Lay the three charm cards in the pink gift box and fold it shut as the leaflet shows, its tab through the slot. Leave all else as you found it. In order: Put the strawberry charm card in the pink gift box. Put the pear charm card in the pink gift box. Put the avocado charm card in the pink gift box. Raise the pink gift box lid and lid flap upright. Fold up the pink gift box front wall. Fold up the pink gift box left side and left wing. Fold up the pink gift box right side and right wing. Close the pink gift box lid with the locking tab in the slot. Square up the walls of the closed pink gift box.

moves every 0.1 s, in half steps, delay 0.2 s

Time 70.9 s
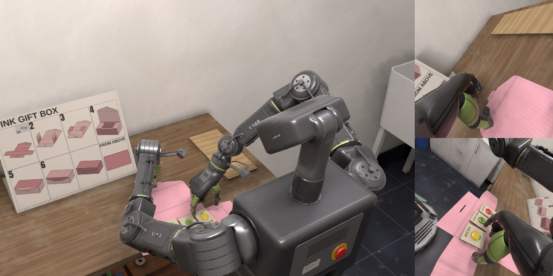C537 R511783533506600504416507447046t515505624i515588625m506544574r490540566l478539560e582682550 L467787564501600493512493401026t516482606i516425608m506457574r490460566l479461559e469746468

R501498498500502500500 L502508497
hold
L501498498
hold
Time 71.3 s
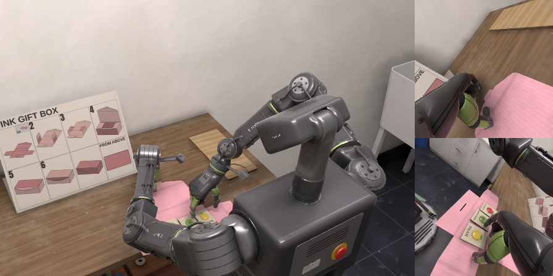C537 R511784533506600504415507447046t515505624i515588625m506544574r490540566l478539560e581683550 L467792565501600493512493401026t516482606i516425608m506457574r490460566l479461559e470747468

hold
R502502497
R502508497
R501512498
R501512498
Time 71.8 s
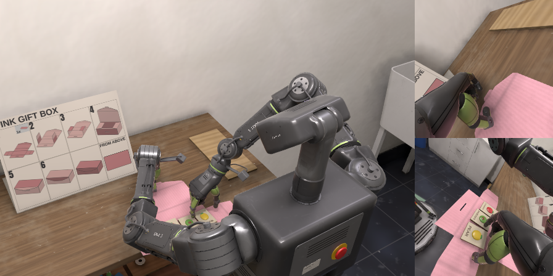C537 R511785533506600504415507448046t515505624i515588625m506544574r490540566l478539560e581683550 L467792565501600493512493401026t516482606i516425608m506457574r490460566l479461559e471747468

R500510497
R501512498
hold
R504512498
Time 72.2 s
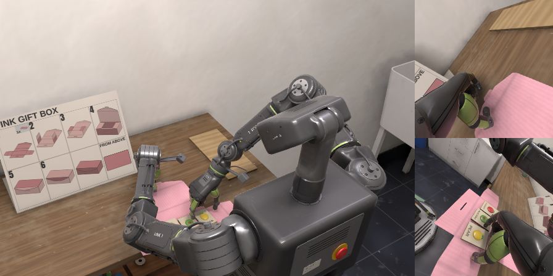C537 R511786533505600503415506447045t515505624i515587625m506544574r490540566l478539560e581685550 L467792565501600493512493401026t516482606i516425608m506457574r490460566l479461559e471747468

Ri500502500
hold
hold
R504514498i500502500
hold
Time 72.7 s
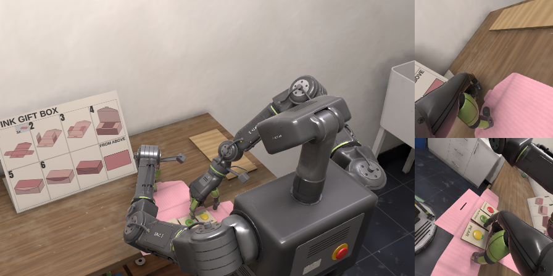C537 R511787533504600503415505447045t515505624i515587625m506544574r490540566l478539560e582686551 L467792565501600493512493401026t516482606i516425608m506457574r490460566l479461559e471747469

Ri500503501 L500500497
L500502497
hold
R502514497i499503500 L498502499
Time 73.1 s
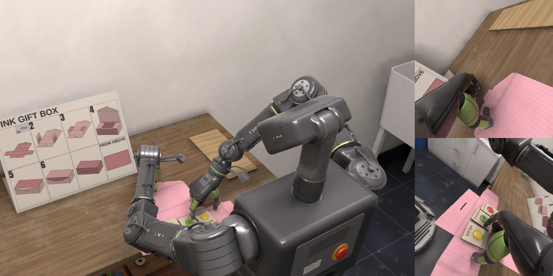C537 R511787533503600503415504447045t515505624i515587625m506544574r490540566l478539560e582686551 L467792565501600493512493401026t516482606i516425608m506457574r490460566l479461559e471747469

hold
Ri499504500
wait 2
Ri499505499
hold
L501500498
R501512498 L500502497
Ri500505500 L500502497
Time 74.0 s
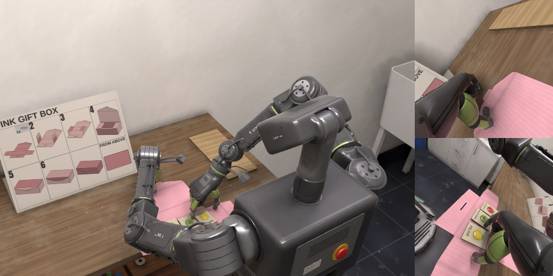C537 R511787533503600502415504447045t515505624i515587625m506544574r490540566l478539560e582686551 L467793565501600493512493401026t516482606i516425608m506457574r490460566l479461559e471747469

L498502499
hold
R502512497
Ri499505500
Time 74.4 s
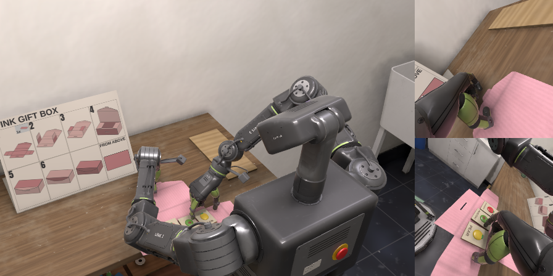C537 R511787533503600502415504447046t515505625i515588625m506544574r490540566l478539560e582686551 L467794565501600493512493401026t516482606i516425608m506457574r490460566l479461559e471747468

Li500499500
hold
L500500497
L500502497
L500504497
L500504497
Ri499505500 Li500500501
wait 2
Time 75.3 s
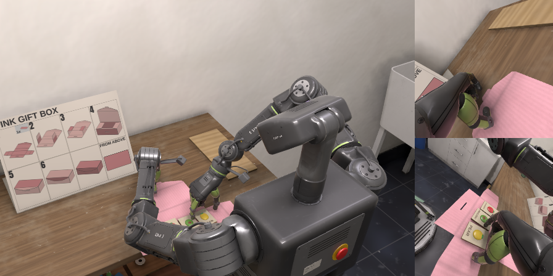C537 R511787533503600503415504447046t515505625i515588626m506544574r490540566l478539560e582686551 L467794565501600494512494401026t516482606i516425607m506457574r490460566l479461559e471748468

hold
Ri500506500 Li500500502
L502504494
L503504490497502500500
L505504487i500499501
Ri499506499 L507504485
L505506487
hold
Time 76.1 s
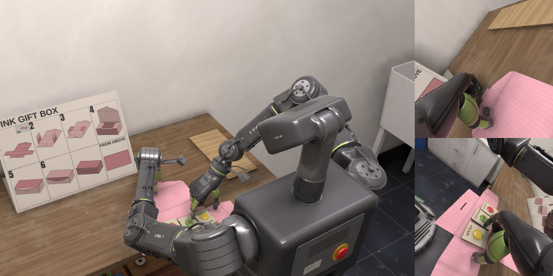C537 R511787533503600503415504447046t515505625i515588626m506544574r490540566l478539560e582686551 L467794564501600493511493401026t516482606i516425608m506457574r490460566l479461559e471748467

hold
Li500501501
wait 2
L499502494493500499500i500502500
L499498494488500499500
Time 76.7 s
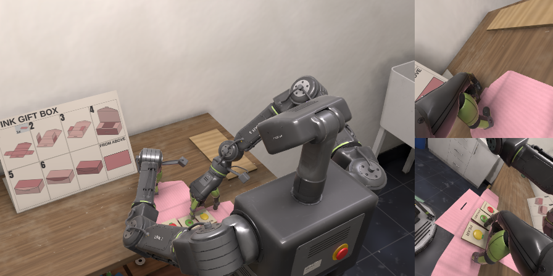C537 R511787533503600503415504447046t515505624i515588625m506544574r490540566l478539560e582686551 L468794563501600493511493401026t516482606i516424608m506457574r490460566l479461559e470749466

L498494496486500499500
L500488497486500499500
L500484500486500499500
L498480499487500500500i500499500
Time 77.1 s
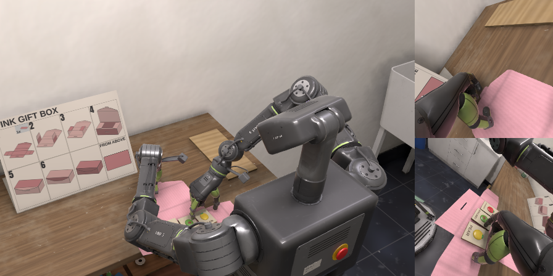C537 R511787533503600503415504447046t515505624i515588625m506544574r490540566l478539560e582686551 L468793562502599486511486402026t516482606i516426608m506457574r490460566l479461559e471746469

L501474496488502499500
L502468494491500498500
L502464494
Ri500505500 L505460491
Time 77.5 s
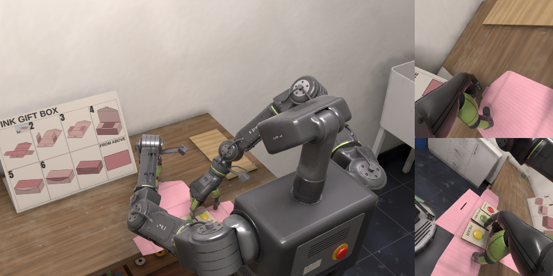C537 R511787533503600502415504447046t515505624i515588625m506544574r490540566l478539560e582686551 L469788561503597476511476404026t516482606i516425608m506457574r490460566l479461559e472741474

L505456484
L508454481503500500500
L510456477504500501500
L513460474503500500500
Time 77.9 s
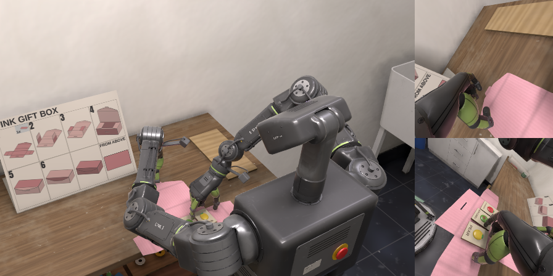C537 R511787533503600503415504447046t515505625i515588625m506544574r490540566l478539560e582686551 L470779559503597475511475404026t516482606i516425608m506457574r490460566l479461559e470740474

L515462471503500500500
L515464468
Ri499505500 L515470471
L513476477
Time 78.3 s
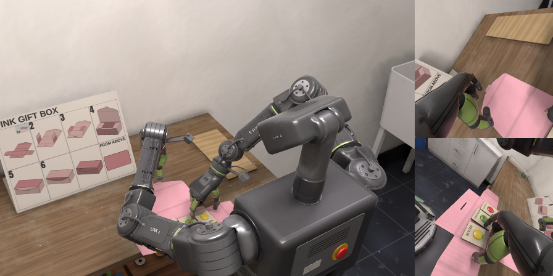C537 R511787533503600503415504447046t515505624i515588625m506544574r490540566l478539560e582686551 L473771554502598479511478403026t516482606i516425608m506457574r490460566l479461559e467741470

L508486486
hold
hold
hold
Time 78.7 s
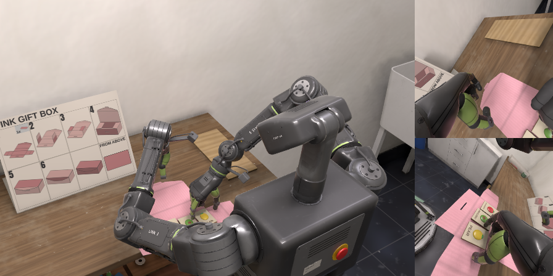C537 R511787533503600503415504447046t515505624i515588626m506544574r490540566l478539560e582686551 L476767550502598478511478403026t516482606i516425608m506457574r490460566l479461559e465742468

L498498499
Ri499506499
L497498498
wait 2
L498500499
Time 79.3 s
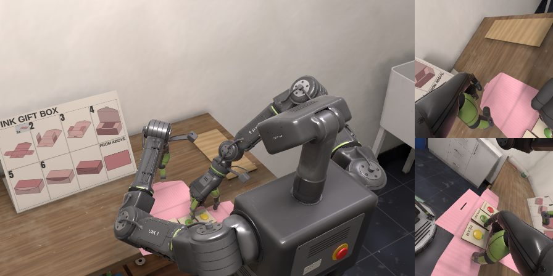C537 R511787533503600503415504447046t515505625i515588625m506544574r490540566l478539560e582686551 L476767550502598478511478403026t516482606i516425608m506457574r490460566l479461559e465741468

Ri500505500
hold
L495508503503500500500
L488522516506500499500
L481538528507500501500
L477548536509500502500
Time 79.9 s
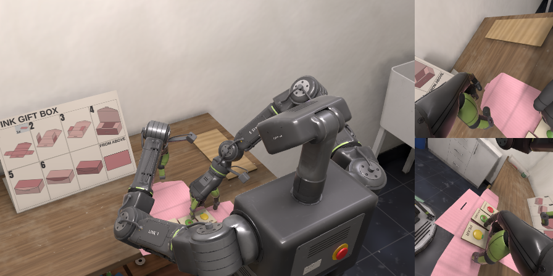C537 R511787533503600503415504447046t515505624i515588625m506544574r490540566l478539560e582686551 L475768551502598479511479403026t516482606i516425608m506457574r490460566l479461559e465742467

L475554539512500501500
L475556539512500501500
L481554531512500501500
L488554519509500502500
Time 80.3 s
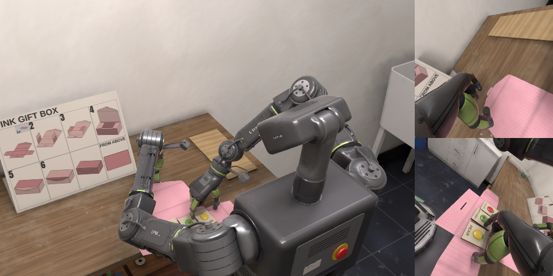C537 R511787533503600503415504447046t515505625i515588625m506544574r490540566l478539560e582686551 L469779560502599486511486402026t516482606i516425608m506457574r490460566l479461559e467744468

L491548508507500501500
Ri499505500 L498538503
L500526497504500501500
L502518494
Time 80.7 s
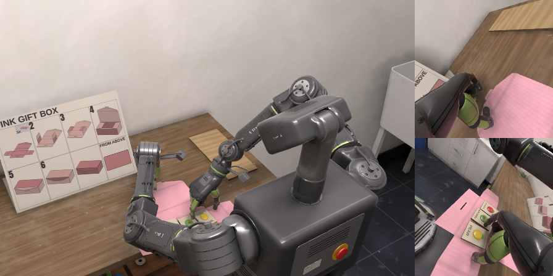C537 R511787533503600503415504447046t515505624i515588625m506544574r490540566l478539560e582686551 L467791564501600491511491401026t516482606i516425608m506457574r490460566l479461559e471746469

L502510491
L505504491
Ri499505499 L503504490
hold
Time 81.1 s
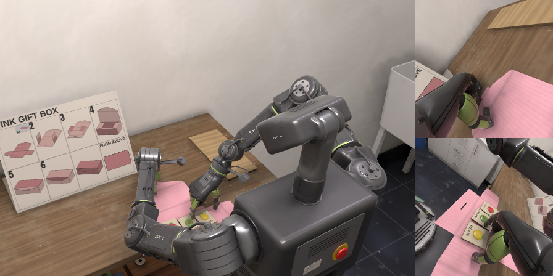C537 R511787533503600503415504447046t515505624i515588626m506544574r490540566l478539560e582686551 L467794563501600493511493401026t516482606i516424607m506457574r490460566l479461559e471749467

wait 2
Ri500504500
Li500501501
hold
L502504491
L503504490
hold
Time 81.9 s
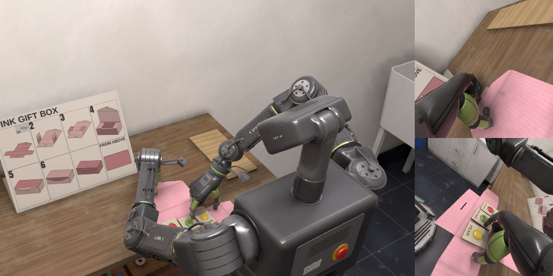C537 R511787533503600503415504447046t515505625i515588625m506544574r490540566l478539560e582686551 L468794563501600493511493401026t516482606i516425607m506457574r490460566l479461559e471749467

hold
L501504493
L502504491
Ri500504501 L502504491
L502504491
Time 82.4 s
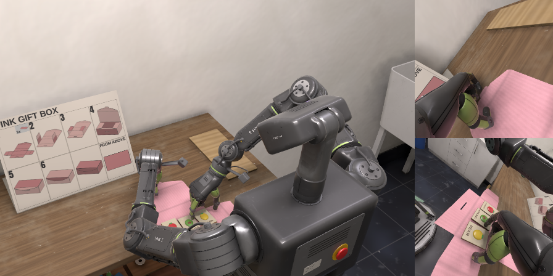C537 R511787533503600503415504447046t515505625i515588625m506544574r490540566l478539560e582686551 L468794562501600493511493401026t516482606i516425607m506457574r490460566l479461559e471750466

L502504491e496498499
Ri499504500 Le494496501
Ri499504499
Li500503500
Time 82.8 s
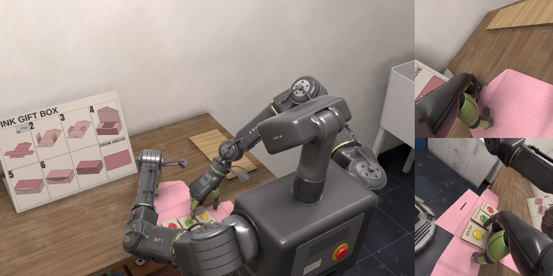C537 R511786533503600503415504447046t515505625i515588626m506544574r490540566l478539560e582686551 L469794561501600494511494401027t516482606i516424608m506457574r490460566l479461559e470750465

hold
hold
L502502494493500499500
L502498494488500499500
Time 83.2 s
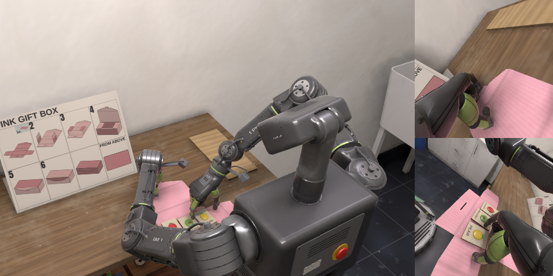C537 R511787533503600502415504447046t515505625i515588625m506544574r490540566l478539560e582686551 L469794561501600494511493401027t516482606i516423608m506457574r490460566l479461559e470750465

L501494496486502499500i501504500
L501488496484502498500
L501484496484500498500i501505499
L504480495486500499500i501506499
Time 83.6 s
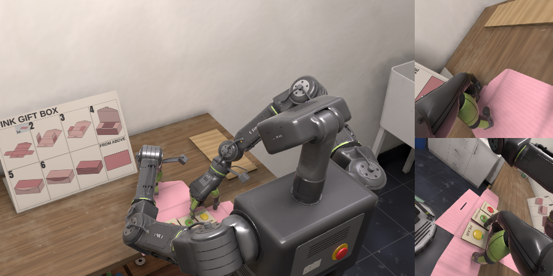C537 R511787533503600502415504447046t515505625i515588625m506544574r490540566l478539560e582686551 L469793561501599486511486402027t516482606i516423609m506457574r490460566l479461559e470748468

L503476492487500500500i501506498
L505470491490500500500i501507498
L507464488
L508460486i501508497
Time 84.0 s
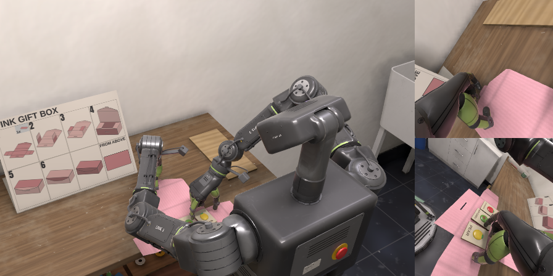C537 R511787533503600502415504447046t515505625i515588625m506544574r490540566l478539560e582686551 L469788560502597476511476404027t516482606i516422609m506457574r490460566l479461559e471743473

L510458480i501509497
L513458474501502498500
L516460470501502498500i501509498
L519464466501502498500
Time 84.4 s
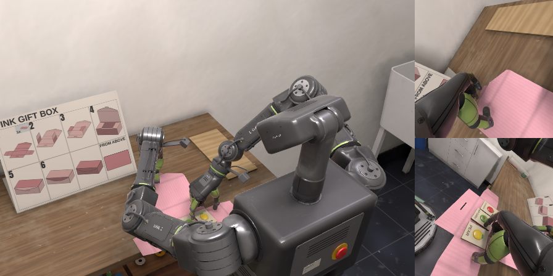C537 R511787533503600502415504447046t515505625i515588625m506544574r490540566l478539560e582686551 L470779559502597477512476404027t516482606i516423607m506457574r490460566l479461559e469740473

Ri499502500 L516464467i501506499
L517466465500500500500
Ri499501500 L516472467
R501514498 L514480473i500502501
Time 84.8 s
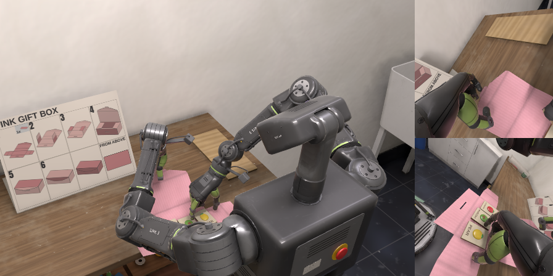C537 R511787533503600502415504447047t515505625i515590625m506544574r490540566l478539560e582686551 L474770553502598479511479403024t516482606i517428606m506457574r490460566l479461559e466742469

Ri499500500 L506490482i500500501
Li500499502
Li500498501
Ri499500500 L500502497i499498501
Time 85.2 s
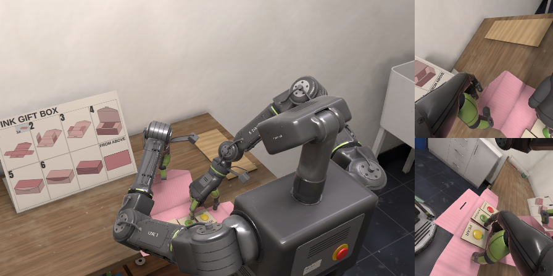C537 R511787533503600502415504447046t515505625i515589625m506544574r490540566l478539560e582687551 L476766549502598479511479403024t516482606i517429606m506457574r490460566l479461559e464742466

Li499498501
hold
hold
Ri499500501 L500502497i500500501
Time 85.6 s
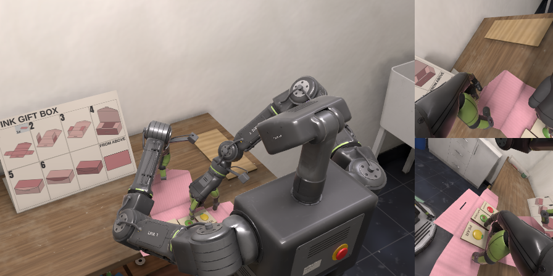C537 R511787533503600502415504447046t515505625i515589625m506544574r490540566l478539560e582687551 L476766549502598479511479403026t516482606i516425607m506457574r490460566l479461559e464742466

L495512506
L488522516
Ri499500500 L484530520
L483536525496500499500i500502500
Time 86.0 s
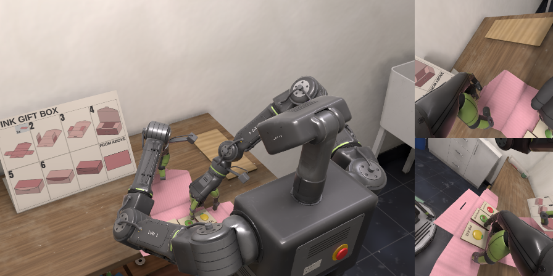C537 R511787533503600502415504447046t515505625i515588626m506544574r490540566l478539560e582687551 L475768550502598479511479403026t516482606i516424608m506457574r490460566l479461559e465742467

L481540528493500499500
R504512501 L481540528
Ri499499500 L483536528496500499500i500503500
R503512500 L485534526494500501500i500501500
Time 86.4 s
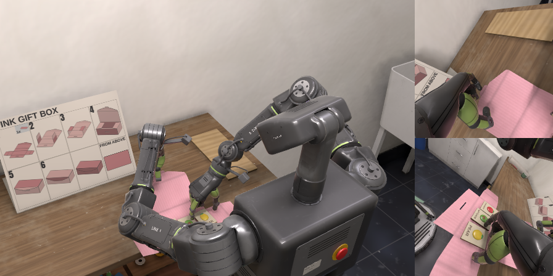C537 R511787533503600502415504447046t515505625i515589625m506544574r490540566l478539560e582687551 L471776556503597476511475404026t516482606i516424608m506457574r490460566l479461559e467741471

L488536519i500500499
L494538511497500500500i500499499
L498528503i500499500
L500514497
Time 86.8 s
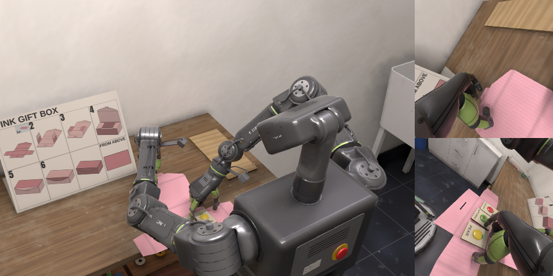C537 R511787533503600502415504447046t515505625i515589625m506544574r490540566l478539560e582686551 L468784561503596472511472405025t516482606i516426607m506457574r490460566l479461559e472738476

Ri500498501 L501508496
hold
R503514500
Ri500498500
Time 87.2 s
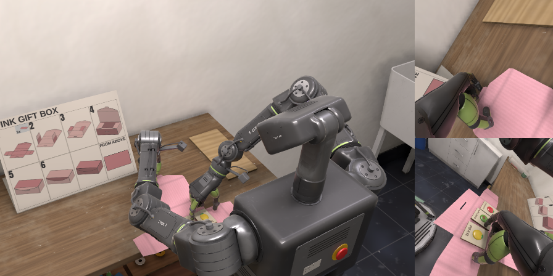C537 R511787533503600502415504447046t515505625i515589626m506544574r490540566l478539560e582686551 L468788561503596472511471405026t516482606i516425608m506457574r490460566l479461559e474739477

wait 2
L503506500t501488500i501512500
Ri499498500 L507512501
Li501508500
Li501504500
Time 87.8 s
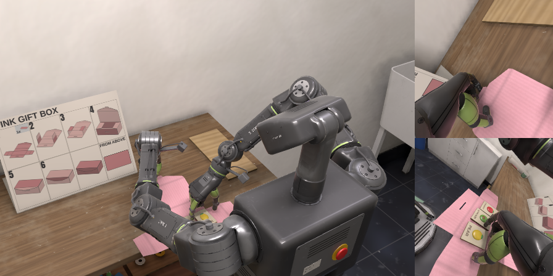C537 R510787533503600502415504447046t515505625i515588625m506544574r490540566l478539560e582687551 L468789561503596472511471405017t517476607i517431608m506457574r490460566l479461559e474739477

L500500497503500500500t500499500i500501499
L498506499504500501500t500500498i501509496m500500499r500500499l500500499
L500512500504500501500t501492495i503515492m500500497r500500497l500500497
L500514500506500499500t501487493i504519490m500500497
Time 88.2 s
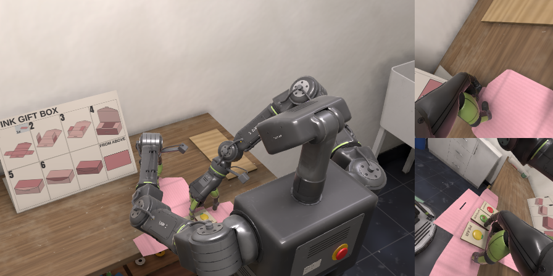C537 R510787533503600502415504447046t515505625i515588625m506544574r490540566l478539560e582687551 L469789561503596472511472405009t517470606i518436608m506457574r490460566l479461559e474740476

L498514499510502500500t501489496i502514493m500500497r500500497l501500497
Ri500497501 L498514499513502503500t501492499i502512495m500500497r500500497
L500514497516500502500t500498503i499508497m500500497l501499498
L505510497518500499500t499500504i494507497m500500497r500500497l500499498
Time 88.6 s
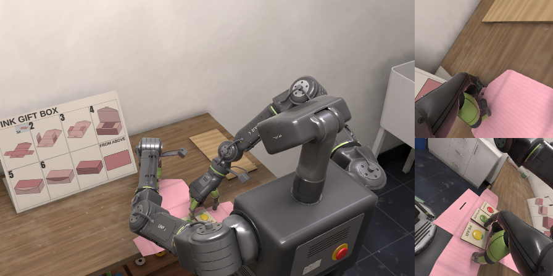C537 R510787533503600502415504447046t515505625i515588625m506544574r490540566l478539560e582687551 L468793562502598478511478403000t519464601i524443607m506457570r490460562l479461556e474742475

Ri499498501 L501510496520500500500i495502497m500500497l500500498
L501512496522500502500t501502504i499507496m500500497r500499497l500500498
L498512496522500502500t501503505i500507497m500499498r500499499l500499499
L498512496519500502500t501504505i501507497m500499500r500498500l500499500e489522466
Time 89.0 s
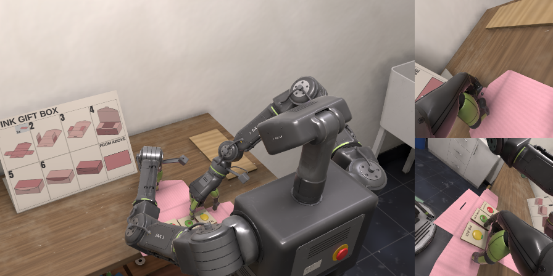C537 R510787533503600502415504447046t515505625i515588626m506544574r490540566l478539560e582687551 L468793563501600490511490401000t517462601i519442609m506457567r490460559l479460553e472748468

Ri500498500 L498510496519500502500t501505505i501506497m500500502r500499502l500500502
L499510494520500500500t501505505m500500503r500500503l500501503
L499508494517500501500i501505497m500500504
L501508493513500500500t501504505m500500504r500501503l501501502
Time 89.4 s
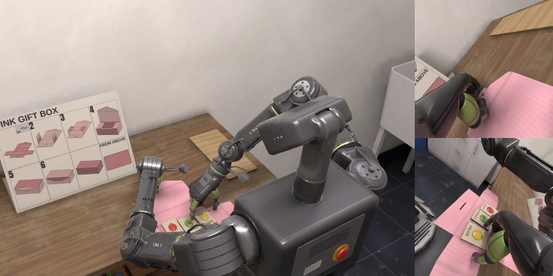C537 R510787533503600502415504447046t515505625i515588626m506544574r490540566l478539560e582687551 L468794563499600508511508401000t516463601i518443610m506456566r490458559l478459554e469753461

Ri500498500 L502508491508500499500i501505497l501500502
L503508490m500500502r500500502
R506512499 L503508490498500499500m500500502l500500502
R506512499 L504510488496500499500r500500501
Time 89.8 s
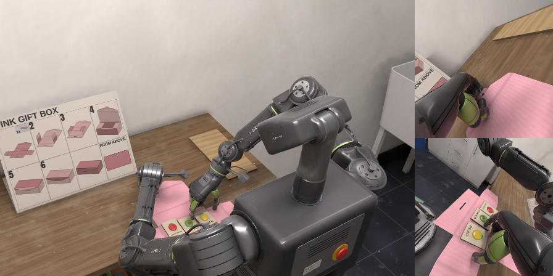C537 R510787533503600502415504447046t515505625i515588625m506544574r490540566l478539560e582687551 L469794563498599516511516402000t516462601i518441611m506456571r490460563l479460557e469756456

L504510488490500500500
Ri499497500 L505510487488500499500m500500501r500500501
L504512488488500499500
L506512489490500500500
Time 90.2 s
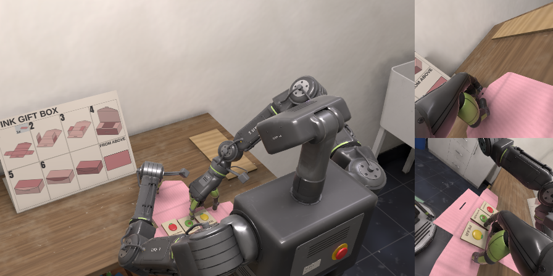C537 R510787533503600502415504447046t515505625i515588625m506544574r490540566l478539560e582686551 L469794562498599512511512401000t517463602i518439612m506456572r490459564l479460558e469756457

R504514501 L505512491493500499500
hold
hold
L503512490500502500500
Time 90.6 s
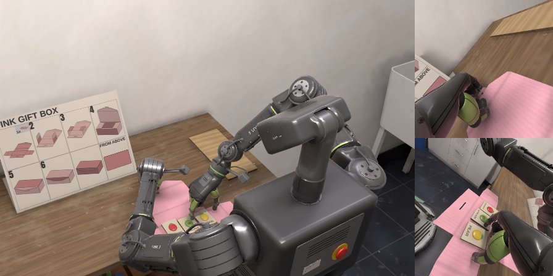C537 R510787533503600502415504447046t515505625i515588625m506544574r490540566l478539560e582686551 L469793562499600507512507401001t517463602i518439611m506456573r490459565l479460558e469754459

L503510490514502501500
L502504491529500502500
L502496494529500502500
L501486496519500502500
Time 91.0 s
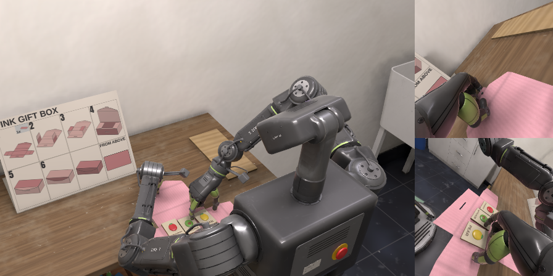C537 R510787533503600502415504447046t515505625i515589625m506544574r490540566l478539560e582687551 L469794562498599515511515402001t517463602i518439612m506456573r490459565l479460558e468756457

L501468496502500501500
Ri499497501 L502452494488500499500
L502446497477500497500
Ri499496501 L501448498472500496500
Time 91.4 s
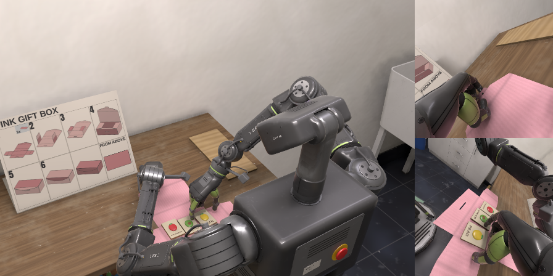C537 R510787533503600502415504447046t515505625i515588625m506544574r490540566l478539560e582687551 L469788562497597523511523403002t518465603i518440612m506456573r490459565l479460558e468759452

R504514501 L498466499483500499500
L497486500t499501501
hold
hold
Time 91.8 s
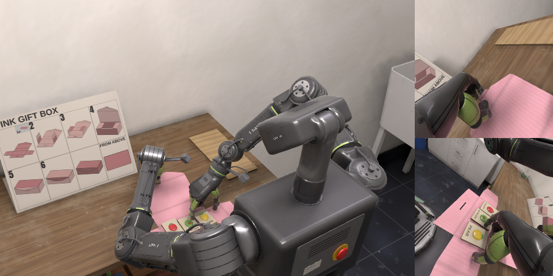C537 R511787533503600502415504447046t515505625i515588626m506544574r490540566l478539560e582687551 L470780561499600508512508401003t519468606i518443610m506456573r490459565l479460558e466751459

Lt499501501i500501498l500500501
Lt498506501i499493499m500500501r500500501
Lt497510501i498484498
Ri500496500 Lt498510501i498483499m500500501
L501498498t500508501i499489499
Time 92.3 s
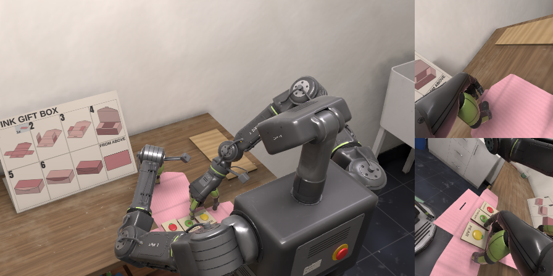C537 R510787533503600502415504447046t515505625i515588626m506544574r490540566l478539560e582687551 L469780561498600508512508401009t517472607i518439609m506456573r490459565l479461559e466751460

Lt500504499
Lt500502499
Ri500497501
L501500498491500498500
